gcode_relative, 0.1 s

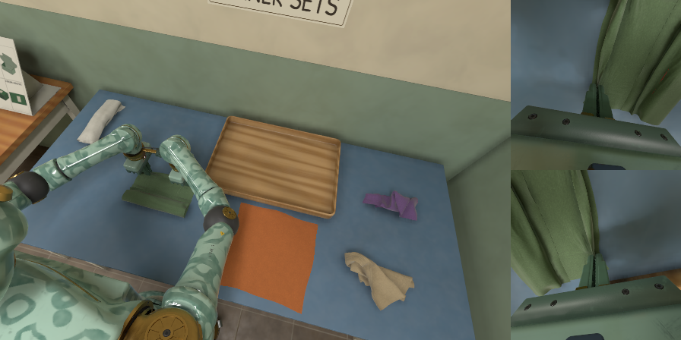R 547 -21 13, 0 -1 -100, 100 0 0, 2. L 550 141 13, 3 -1 -100, -100 -1 -3, 2. Base. Camera 136 -342 874, 53 8 -85, 24 -97 5

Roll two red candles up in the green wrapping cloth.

T1 G91 G1 X0.0 Y0.0 Z0.0 A0.0 B0.0 C0.0 S4.3
T2 G91 G1 X0.0 Y0.0 Z0.0 A0.0 B0.0 C0.0 S0.0
